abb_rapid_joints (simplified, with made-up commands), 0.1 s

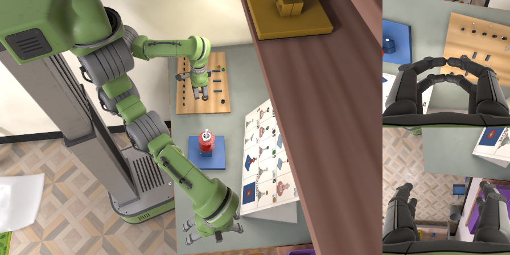R joints 75 -8 85 40 111 158 46, 192 -622 262, 0 0 -100, 98 -18 0, 126, tips 18 -74 147, 18 74 147, -18 74 147, -18 -74 147. L joints -42 -19 72 52 48 -133 -11, 382 -75 145, 1 1 -100, 22 98 1, 1, tips 19 9 131, 18 -8 131, -18 -7 131, -18 6 131. Torso joints 796. Base. Camera 110 -768 1062, 16 51 -85, 92 -38 -5
T_ROB_R: MoveAbsJ [75.3,-8.0,84.7,39.7,111.0,158.0,46.5], v10, fine, tool0;
T_ROB_R: g_MoveTo 126.1;
T_ROB_R: Set_thumb [18.4,-73.8,146.7];
T_ROB_R: Set_index [18.4,73.7,146.7];
T_ROB_R: Set_middle [-18.4,73.7,146.7];
T_ROB_R: Set_ring [-18.4,-73.7,146.7];
T_ROB_L: MoveAbsJ [-42.4,-19.2,72.3,52.3,48.5,-133.1,-11.1], v10, fine, tool0;
T_ROB_L: g_MoveTo 0.5;
T_ROB_L: Set_thumb [18.7,8.9,130.7];
T_ROB_L: Set_index [18.4,-7.6,130.9];
T_ROB_L: Set_middle [-18.4,-6.7,130.8];
T_ROB_L: Set_ring [-18.4,5.7,130.8];
Set_torso [795.7];
Set_base [0.0,0.0,0.0];

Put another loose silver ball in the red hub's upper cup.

T_ROB_R: MoveAbsJ [75.3,-8.0,84.7,39.7,111.0,158.1,46.4], v10, fine, tool0;
T_ROB_L: MoveAbsJ [-50.2,-10.6,73.4,42.6,48.9,-133.1,2.0], v400, fine, tool0;
T_ROB_L: g_MoveTo 0.0;
T_ROB_L: Set_thumb [18.7,5.8,128.9];
T_ROB_L: Set_index [18.4,-2.7,128.4];
T_ROB_L: Set_middle [-18.4,-2.8,128.4];
T_ROB_L: Set_ring [-18.4,2.1,128.2];
